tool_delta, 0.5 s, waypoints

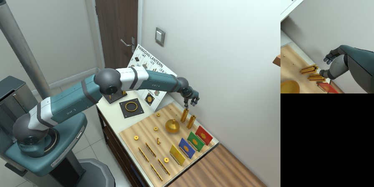R 311 765 625, 10 99 -14, 83 0 56, 31, tips 15 24 124, 24 70 125, 7 70 125. Base. Camera 943, 2 73 68, 100 -3 0

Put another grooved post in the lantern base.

R517494551500500499501t499500500i500500500m500500500 B500500500
